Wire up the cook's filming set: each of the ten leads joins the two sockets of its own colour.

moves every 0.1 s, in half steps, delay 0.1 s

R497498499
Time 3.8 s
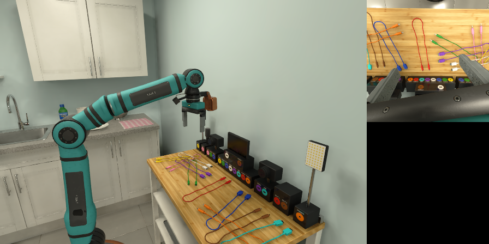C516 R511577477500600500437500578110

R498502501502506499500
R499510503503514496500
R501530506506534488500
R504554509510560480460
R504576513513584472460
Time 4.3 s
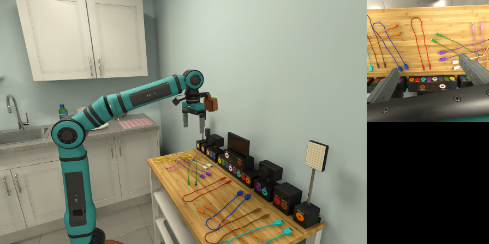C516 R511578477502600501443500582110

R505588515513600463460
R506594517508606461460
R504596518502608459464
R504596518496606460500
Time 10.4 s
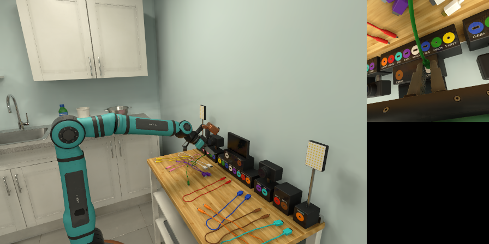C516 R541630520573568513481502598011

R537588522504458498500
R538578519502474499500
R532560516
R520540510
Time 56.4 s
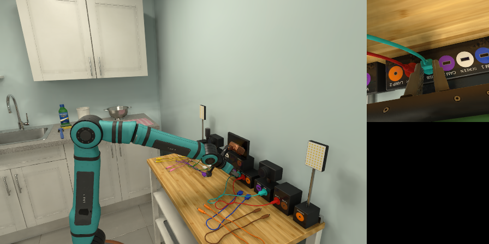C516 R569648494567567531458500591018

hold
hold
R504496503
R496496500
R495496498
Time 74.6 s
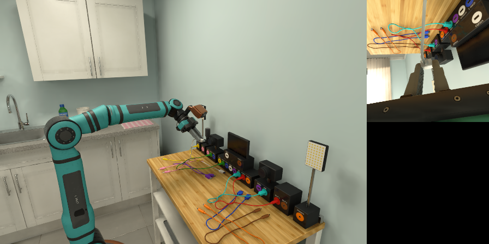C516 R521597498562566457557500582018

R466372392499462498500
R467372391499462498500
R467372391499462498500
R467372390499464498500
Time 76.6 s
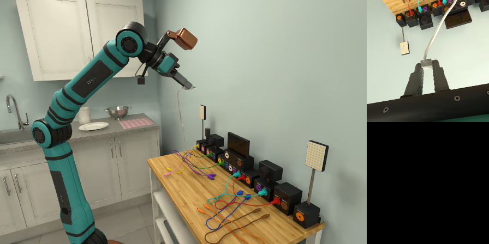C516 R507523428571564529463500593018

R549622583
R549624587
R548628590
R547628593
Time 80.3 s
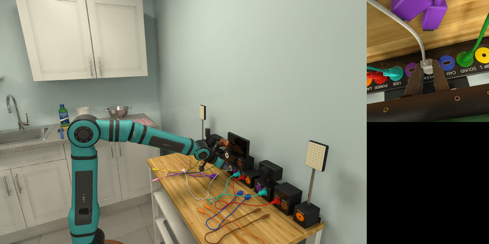C516 R561648510569565532458500591018

hold
R518498509
hold
hold
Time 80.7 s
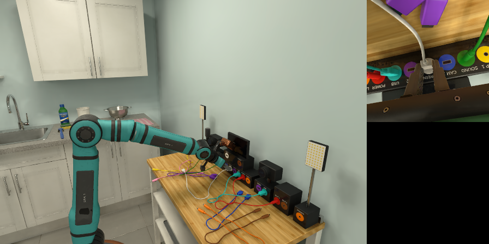C516 R562648511569565532458500591018

R503496501
R495496498
hold
R495496498
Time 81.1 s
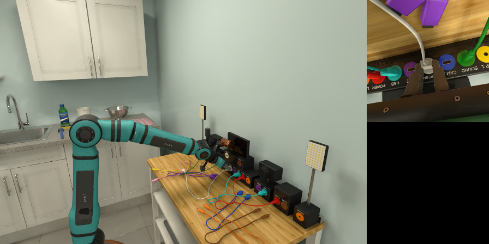C516 R562648511569565532458500591018

hold
hold
R497496499500500500510
R497496499500500500508
hold
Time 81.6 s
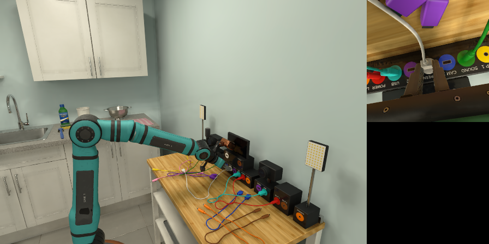C516 R562649511570564532458500591024

R500498500
hold
hold
hold
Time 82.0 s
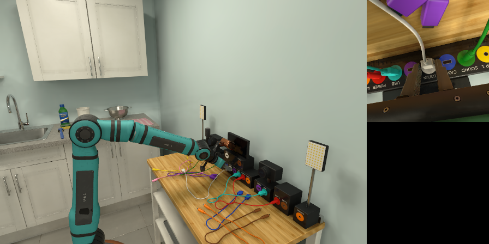C516 R562648511570564532458500591026

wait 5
R496496502
hold
hold
hold
hold
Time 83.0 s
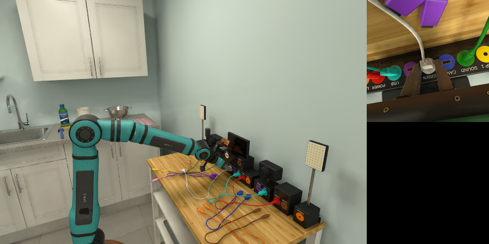C516 R562648511570564532458500591026

R488482494
R478464491
R468446484500498500500
R464442480500496500496
R466454467500486500500
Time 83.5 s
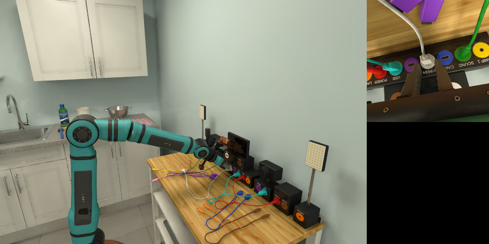C516 R560644510569564533458500591026

R468472458498474501500
R470486443498460501500
R470494434500448500500
R466496425501442502500
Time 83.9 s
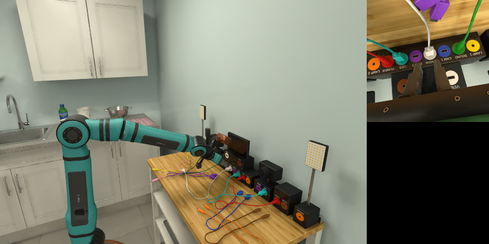C516 R554639504565565540447500585022

R460494408500428500500
R449494389500414500500
R441494369498398501500
R437496355498388501500
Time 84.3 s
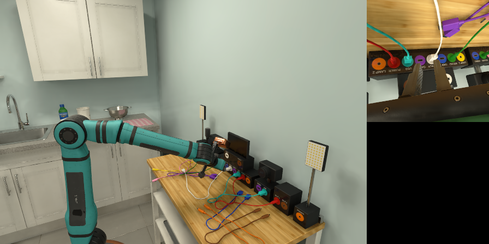C516 R548639490546565560420500560022

R432498346498384501500
R430500341496382502500
R427510340496382502500
R428524342495382503500
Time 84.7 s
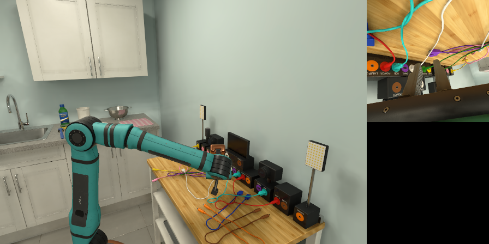C516 R538639467503566575400502503022

R439540361495398504500
R453550389495420504500
R468548429497448504500
R482536462497470504500
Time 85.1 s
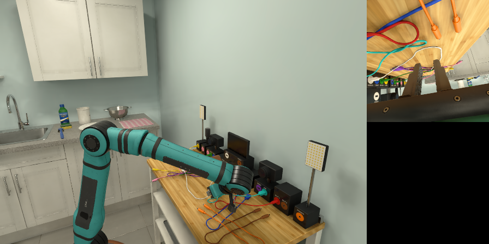C516 R527644444462567564415502448022

R490522485
hold
hold
hold
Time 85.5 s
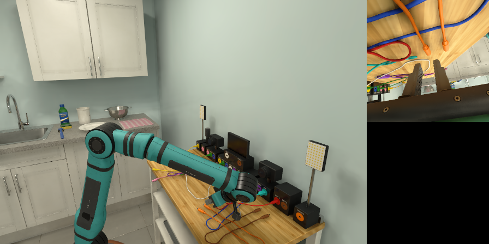C516 R525649440454567558422500437022

R493512503497498499500
R487526506497496499500
R485536510496496497500
R486536509
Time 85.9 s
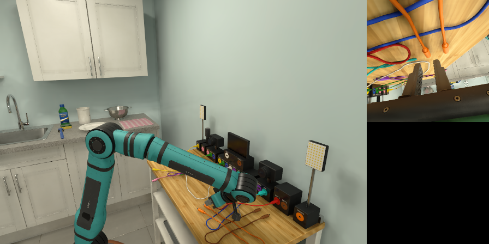C516 R525651440453568557423500436022

R489526505499498498500
R493516503
hold
hold
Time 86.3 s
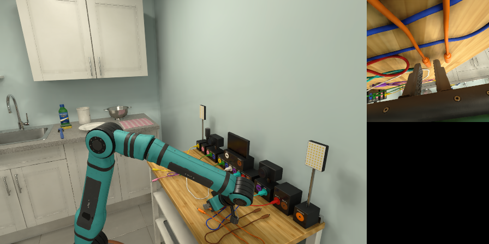C516 R523656441453568555424500435022

hold
R497498499500500500478
hold
hold
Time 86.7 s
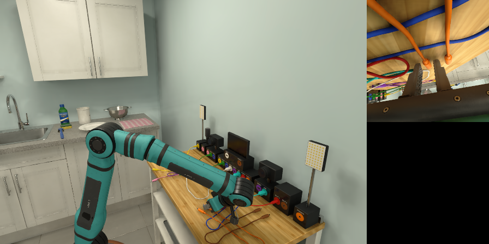C516 R523656441453568555424500435019

hold
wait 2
R498474501
R498448501
R499412498499504498500
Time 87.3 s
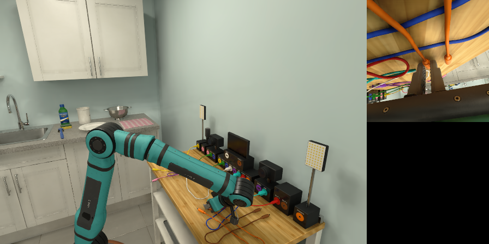C516 R523656441452568555424500435010

R503388492499512498500
R514374473500536500500
R529370455500562500500
R546374433502588499500
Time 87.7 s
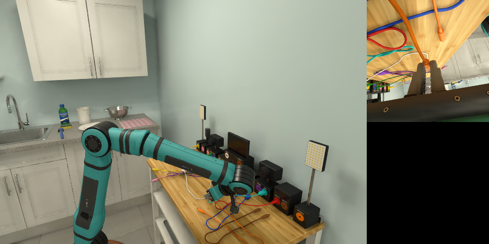C516 R524641440456569558420500440010

R562380421502602499500
R582394416502610499500
R602414417501614497500
R623446423501616497500
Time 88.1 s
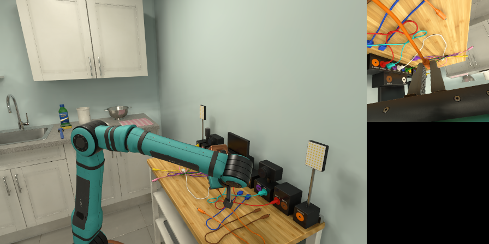C516 R533621428490569572401499487010

R638476431500616496500
R648510444500616496500
R651536454500616496500
R652556464500608496500
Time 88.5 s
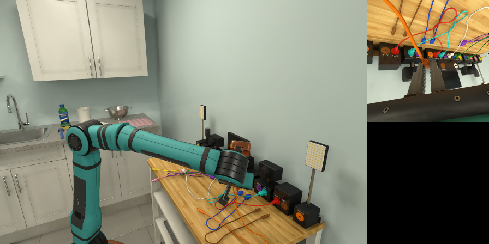C516 R554616416535569564413499548010

R648568471500594496500
R647578478500568496500
R643586484498542496500
R634594493
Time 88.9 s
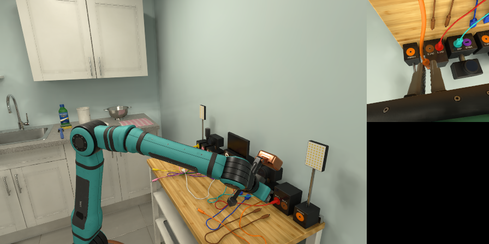C516 R578626410563568537450499586010

R621596502
R594588510
R567572514
R539550512
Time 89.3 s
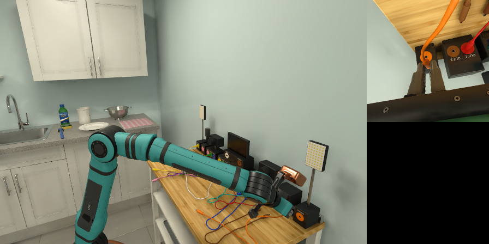C516 R598641409566568531457500590010

R520530510
R510514506
hold
hold
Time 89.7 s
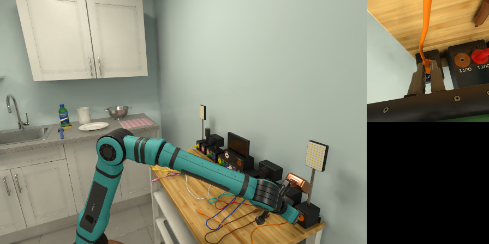C516 R604648411567568531457501590010

hold
hold
R501498502
R505500502502500499500
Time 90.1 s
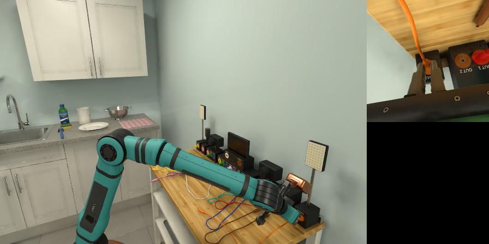C516 R604648411567568531457501590010

R512500506
R514498506
R516496510
R516496510
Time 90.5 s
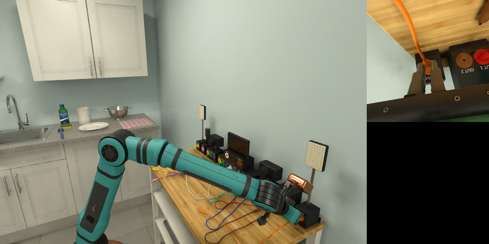C516 R606648412567567532457500590010

R519496511
R519496511
R518496509
hold
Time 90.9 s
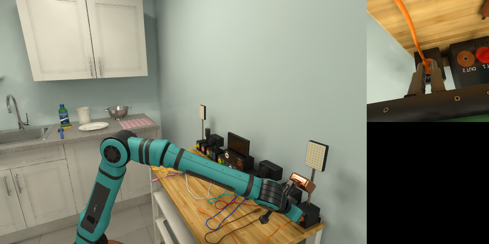C516 R608648412566568531457500590010

hold
hold
R502496504
R495498498
R493498499
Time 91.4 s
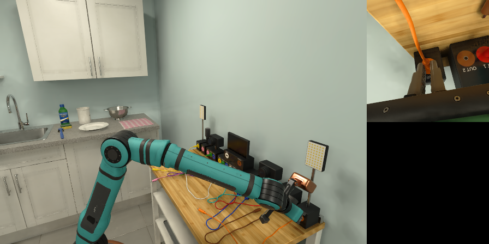C516 R608648413566569531458500591010

hold
hold
hold
R496496502500500500510
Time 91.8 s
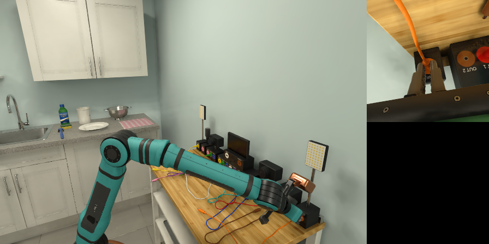C516 R608648413567567531458500591010

R498498501500500500509
hold
R498498501
hold
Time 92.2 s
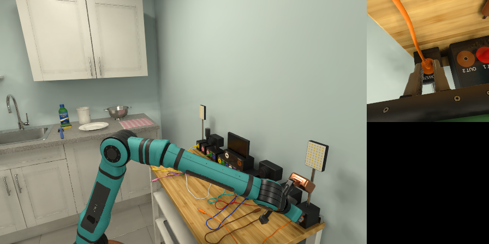C516 R608649413567567531458500591019

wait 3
R488480494
R480462490
R469444486
R461440492
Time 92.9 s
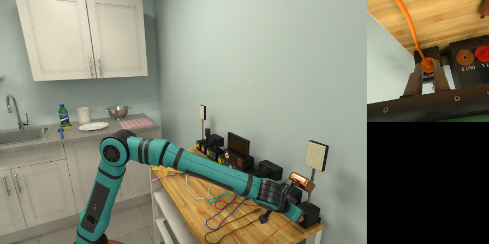C516 R607647412567567531458500591019

R448454516499498503500
R434470547498496505500
R414486584497494508500
R396492610495494509500
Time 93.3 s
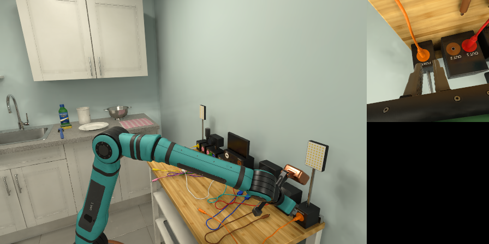C516 R600639414566568531457500590019

R382496624494492510500
R377496631494492512500
R375496632494492512500
R376498633494492512500
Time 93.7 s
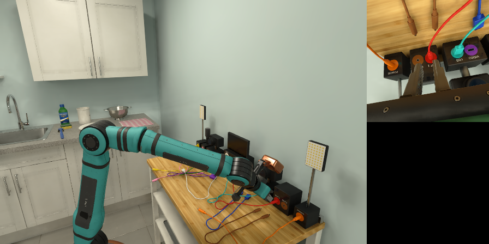C516 R583639433561572532454500589019

R376498633493492512500
R375498632493490512500
R375496632493490512500
R375496632494490512500
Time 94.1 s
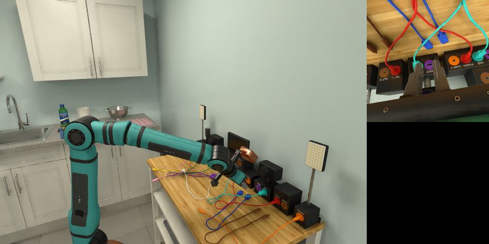C516 R564639455555577531450501587019

R376496633494492512500
R376498633494492512500
R378498633494492512500
R378498633494492512500
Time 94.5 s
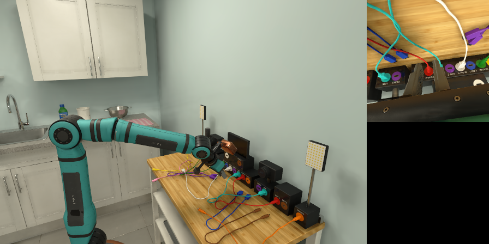C516 R545639477549582531446500584019

R376498633494492512500
R376496633492492511500
R376498633492490511500
R376498633494490510500
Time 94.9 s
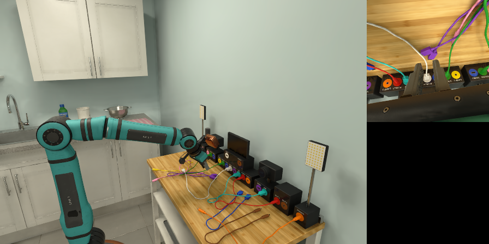C516 R526639499543586529443500582019

R378502633494492512500
R381506626494492512500
R400512606495494509500
R426516580496494506500
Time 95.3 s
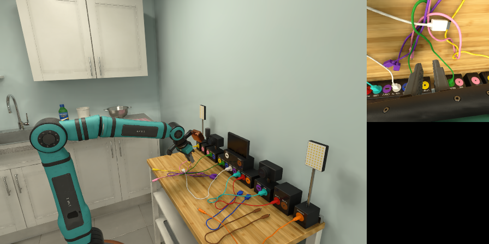C516 R507639520536589527439501579019

R455512549
R478508524
hold
R498500501501500502500
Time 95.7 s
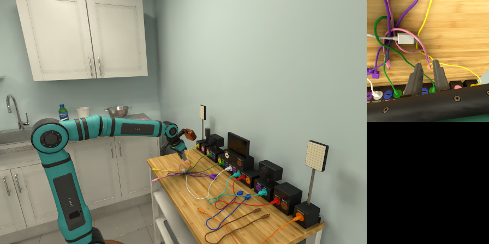C516 R498642531534590526437501578019

hold
hold
hold
hold
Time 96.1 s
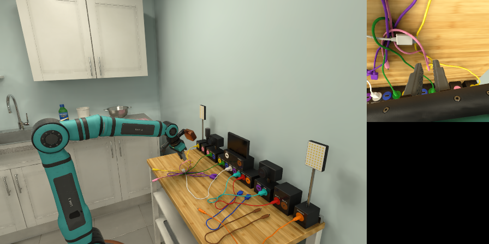C516 R498642531533591527437500578019

R499510498
R502524499
R502536499500498500500
R502538499
R501530497
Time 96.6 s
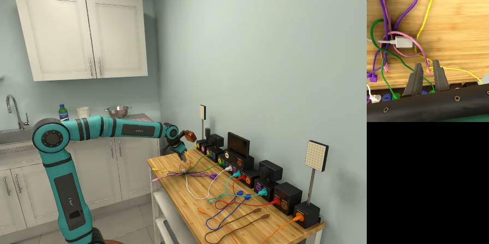C516 R498645531533591527437500578019

R498522496
R499512498
hold
hold
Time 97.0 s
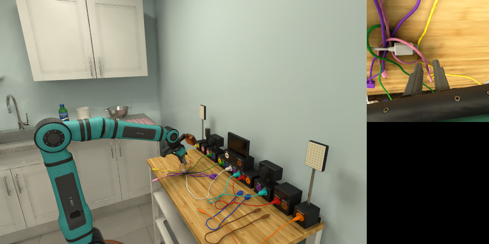C516 R498650531532591527437500577019

hold
R497498499500500500497
hold
hold
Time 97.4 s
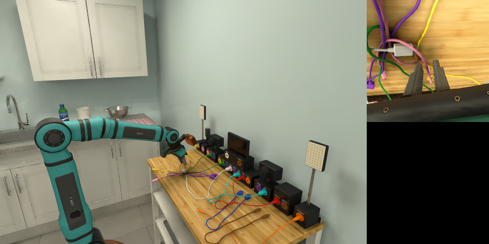C516 R498650531532591527437500577016

R499498498500500500497
hold
R499498498500500500497
hold
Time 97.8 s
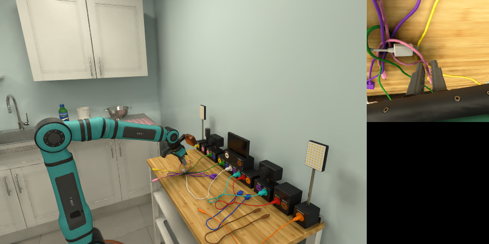C516 R498650531532591527437500577010

R499498498500500500497
hold
R499498498500500500497
hold
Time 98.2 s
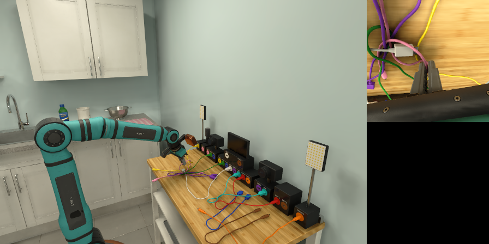C516 R498650531532591527437500577003

R497496499
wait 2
R493494508500500500507
R487490520
R474480537499500498507
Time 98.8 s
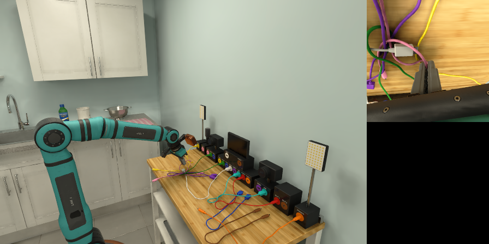C516 R498650531532591527437500577003

R464472553
R455464564
R452460570
R453456572
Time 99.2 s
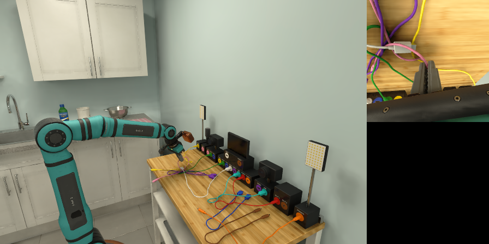C516 R493647539533591526437501577004

R454450571
R456446570
R460442568
R461438566
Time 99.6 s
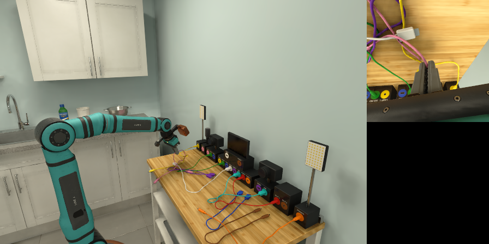C516 R486639550533591526437501577004

R464434564
R465430561
R469428560
R470424557
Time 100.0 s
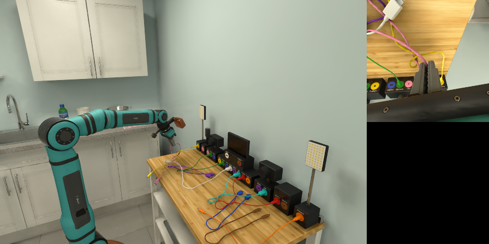C516 R481629561533591526437501577004

R472422553
R473420551
R474418548
R475416545
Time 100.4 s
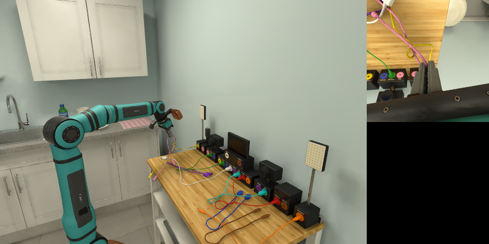C516 R477617571533591526437501577004

R476414543
R477412540
R480410536
R481408534
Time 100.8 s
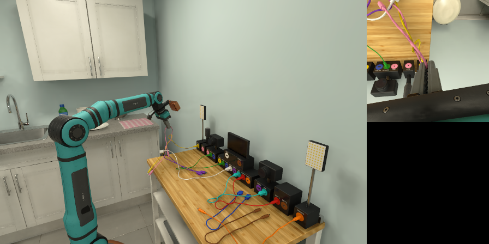C516 R473604578533591526437501577004

R484410530
R485414525
R487422520
R491442513
